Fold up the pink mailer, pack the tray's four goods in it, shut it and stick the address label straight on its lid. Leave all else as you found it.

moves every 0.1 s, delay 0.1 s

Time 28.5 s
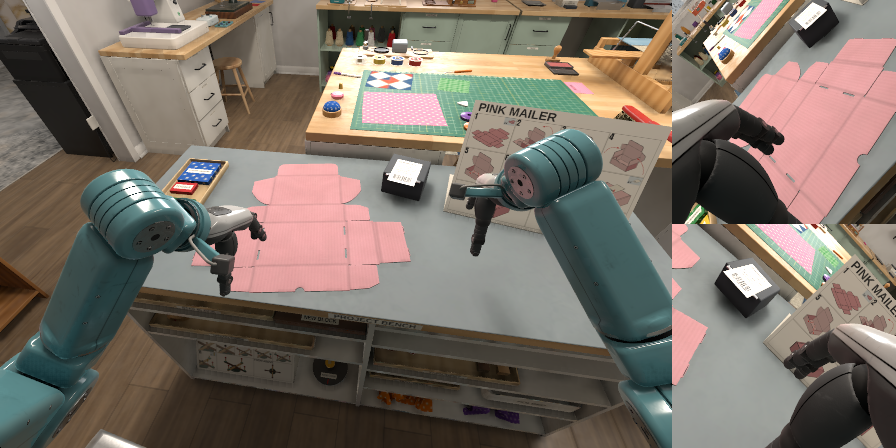C545 R564597345500600500529500596096t515488623i521606624m504606625e588585266 L463600329500600500471500404096t515512623i521394624m504394625e411601278 E516545

hold
B500505502
B501516508
B503531515
B503544521
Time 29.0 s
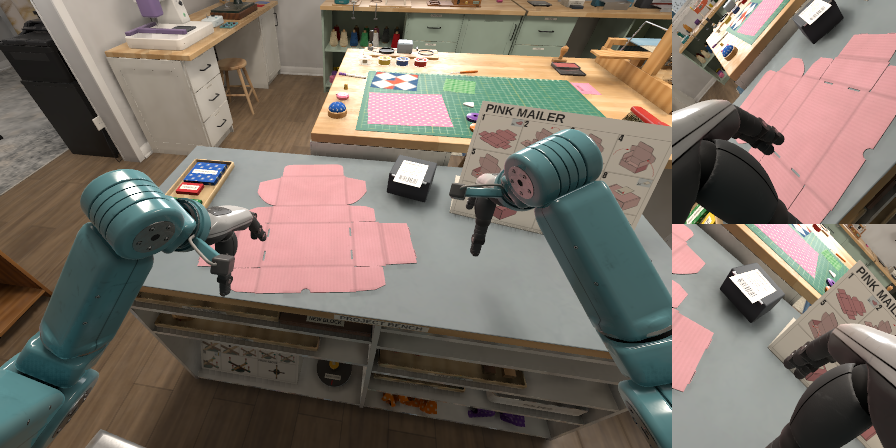C545 R564597346500600500529500596096t515488623i521606624m504606625e589585265 L462600329500600500471500404096t515512623i521394624m504394625e412601278 E516545

B503552524
B504555526
B504553525
B503546522
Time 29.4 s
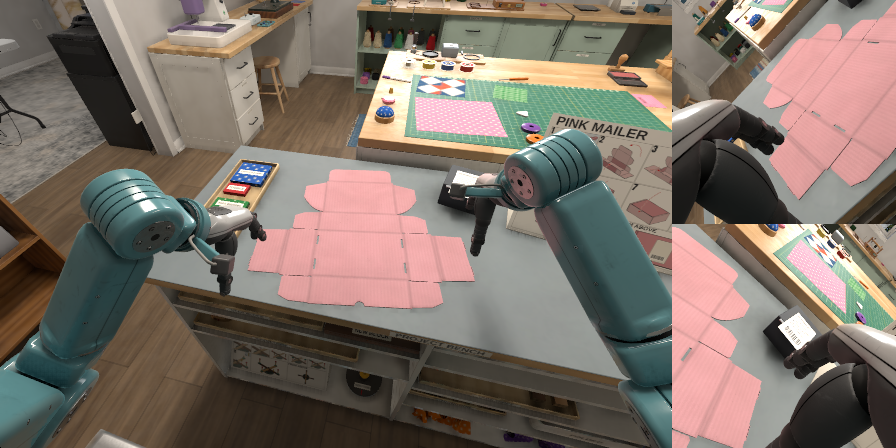C545 R564597345500600500529500596096t515488623i521606624m504606625e591585264 L463600329500600500471500404096t515512623i521394624m504394625e414601277 E516545

B502535517
B501520510
hold
hold
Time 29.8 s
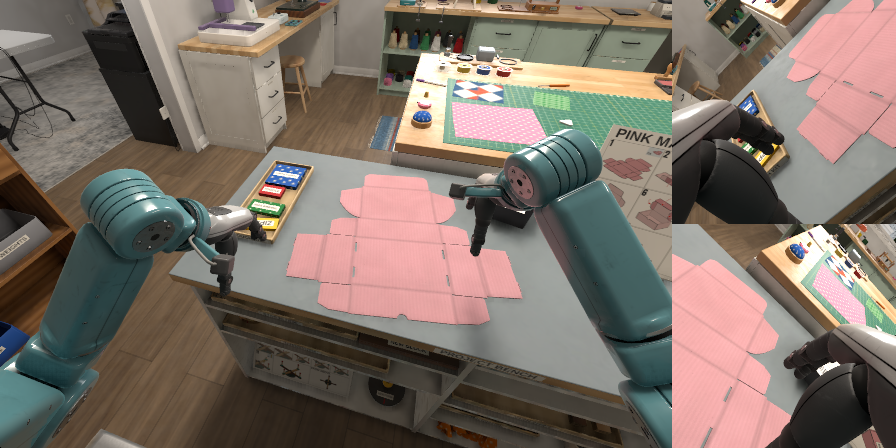C545 R565597345501600500529500596096t515488623i521606624m504606625e589585266 L463600329500600500471500404096t515512623i521394624m504394625e412601277 E516545

hold
hold
hold
hold
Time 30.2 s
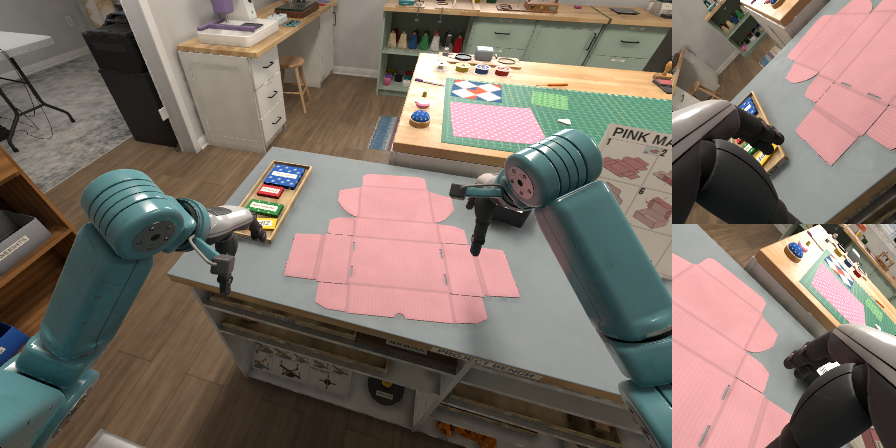C545 R565597345500600500529500596096t515488623i521606624m504606625e588585266 L463600329500600500471500404096t515512623i521394624m504394625e411601277 E516545

hold
L500500501
L501501505500499500500
L503502512500498499500
